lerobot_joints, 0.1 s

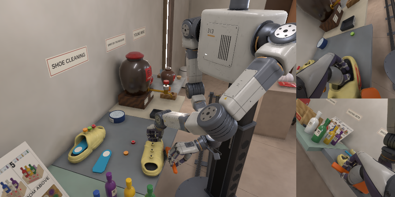R joints -6 -1 -66 74 -75 -81 106, 336 25 822, 47 -18 -86, 81 -30 50, 11, tips 14 33 124, 21 59 126, 3 59 125, -13 58 121, -28 55 109. L joints 50 1 -110 77 53 -34 -9, 319 -156 824, 8 8 -99, 15 98 9, 9, tips 15 -35 125, 21 -60 126, 4 -60 126, -13 -59 122, -27 -61 109. Torso joints 894. Base. Camera 766 564 1522, -43 -78 -45, -88 48 -1
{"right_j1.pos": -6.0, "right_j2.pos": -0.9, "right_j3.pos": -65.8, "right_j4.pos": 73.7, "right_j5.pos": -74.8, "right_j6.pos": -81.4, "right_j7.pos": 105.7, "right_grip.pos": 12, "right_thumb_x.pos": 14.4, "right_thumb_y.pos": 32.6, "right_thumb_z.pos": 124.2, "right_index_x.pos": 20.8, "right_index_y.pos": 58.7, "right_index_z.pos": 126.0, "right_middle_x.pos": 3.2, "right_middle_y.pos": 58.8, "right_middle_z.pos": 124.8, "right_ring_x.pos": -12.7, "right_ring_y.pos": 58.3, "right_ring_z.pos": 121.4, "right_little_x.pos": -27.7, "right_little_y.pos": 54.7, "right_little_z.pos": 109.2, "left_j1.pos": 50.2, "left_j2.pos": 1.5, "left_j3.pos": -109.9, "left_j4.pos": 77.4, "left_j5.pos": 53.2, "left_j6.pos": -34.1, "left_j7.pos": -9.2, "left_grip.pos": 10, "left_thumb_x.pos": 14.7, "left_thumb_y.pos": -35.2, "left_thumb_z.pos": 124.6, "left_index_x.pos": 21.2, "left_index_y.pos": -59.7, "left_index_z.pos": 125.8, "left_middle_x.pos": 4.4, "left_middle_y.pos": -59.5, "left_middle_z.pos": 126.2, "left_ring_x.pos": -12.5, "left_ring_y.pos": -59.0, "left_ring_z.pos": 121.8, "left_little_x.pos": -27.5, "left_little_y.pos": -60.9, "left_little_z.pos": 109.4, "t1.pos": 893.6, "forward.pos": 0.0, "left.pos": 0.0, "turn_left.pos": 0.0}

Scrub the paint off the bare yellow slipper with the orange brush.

{"right_j1.pos": -9.3, "right_j2.pos": 6.1, "right_j3.pos": -66.2, "right_j4.pos": 80.8, "right_j5.pos": -74.8, "right_j6.pos": -81.6, "right_j7.pos": 106.5, "right_grip.pos": 0, "right_thumb_x.pos": 19.6, "right_thumb_y.pos": 80.7, "right_thumb_z.pos": 95.2, "right_index_x.pos": 18.9, "right_index_y.pos": 24.7, "right_index_z.pos": 107.0, "right_middle_x.pos": 5.1, "right_middle_y.pos": 45.6, "right_middle_z.pos": 117.9, "right_ring_x.pos": -11.7, "right_ring_y.pos": 50.2, "right_ring_z.pos": 118.0, "right_little_x.pos": -27.7, "right_little_y.pos": 54.8, "right_little_z.pos": 109.3, "left_j1.pos": 49.9, "left_j2.pos": 1.2, "left_j3.pos": -110.2, "left_j4.pos": 76.5, "left_j5.pos": 53.4, "left_j6.pos": -34.0, "left_j7.pos": -9.5, "left_grip.pos": 13, "left_thumb_x.pos": 14.6, "left_thumb_y.pos": -34.8, "left_thumb_z.pos": 124.0, "left_index_x.pos": 21.9, "left_index_y.pos": -66.7, "left_index_z.pos": 127.4, "left_middle_x.pos": 4.4, "left_middle_y.pos": -58.6, "left_middle_z.pos": 125.7, "left_ring_x.pos": -12.5, "left_ring_y.pos": -58.6, "left_ring_z.pos": 121.9, "left_little_x.pos": -27.4, "left_little_y.pos": -60.9, "left_little_z.pos": 109.4, "t1.pos": 894.1, "forward.pos": -0.1, "left.pos": 0.0, "turn_left.pos": 0.0}
